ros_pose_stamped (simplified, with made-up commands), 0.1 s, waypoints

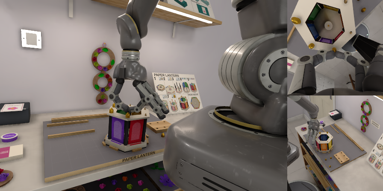R 407 -30 168, -5 -1 -100, -95 -32 5, 0, tips 0 -12 158, 30 124 157, 0 9 161, -30 124 157. Base. Camera 38 386 351, 58 -78 -21, -78 -61 10
pose: {position: {x: 0.4069, y: -0.0301, z: 0.1681}, orientation: {x: 0.812, y: -0.583, z: -0.015, w: 0.018}}
gripper: {position: 0.0000}
thumb: {thumb_x: 0.0000, thumb_y: -0.0120, thumb_z: 0.1583}
index: {index_x: 0.0303, index_y: 0.1245, index_z: 0.1571}
middle: {middle_x: 0.0000, middle_y: 0.0090, middle_z: 0.1606}
ring: {ring_x: -0.0303, ring_y: 0.1243, ring_z: 0.1571}
base: {forward: 0.0000, left: 0.0000, turn_left: 0.000}

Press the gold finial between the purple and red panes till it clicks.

pose: {position: {x: 0.4069, y: -0.0301, z: 0.1660}, orientation: {x: 0.813, y: -0.582, z: -0.013, w: 0.020}}
thumb: {thumb_x: 0.0000, thumb_y: -0.0100, thumb_z: 0.1567}
index: {index_x: 0.0303, index_y: 0.1182, index_z: 0.1623}
middle: {middle_x: 0.0000, middle_y: 0.0039, middle_z: 0.1580}
ring: {ring_x: -0.0303, ring_y: 0.1181, ring_z: 0.1623}
base: {forward: 0.0000, left: 0.0000, turn_left: -0.001}
